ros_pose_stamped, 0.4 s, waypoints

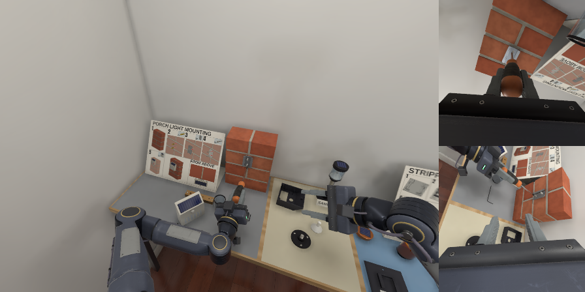R 467 -101 285, 41 70 -58, 68 19 71, 48. L 533 117 164, 100 0 0, 0 95 -31, 29. Base. Camera 56 29 747, 76 27 -59, 33 -94 0
right_pose: {position: {x: 0.4674, y: -0.1008, z: 0.2855}, orientation: {x: 0.443, y: 0.771, z: 0.457, w: 0.006}}
right_gripper: {position: 0.0475}
left_pose: {position: {x: 0.5331, y: 0.1166, z: 0.1638}, orientation: {x: -0.112, y: 0.699, z: -0.111, w: 0.697}}
left_gripper: {position: 0.0290}
base: {forward: 0.0000, left: 0.0000, turn_left: 0.000}

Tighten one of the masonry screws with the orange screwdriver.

right_pose: {position: {x: 0.4674, y: -0.1009, z: 0.2855}, orientation: {x: 0.443, y: 0.771, z: 0.457, w: 0.006}}
left_pose: {position: {x: 0.5346, y: 0.1167, z: 0.1645}, orientation: {x: -0.258, y: 0.659, z: -0.256, w: 0.659}}
left_gripper: {position: 0.0000}
base: {forward: 0.0002, left: 0.0000, turn_left: 0.000}
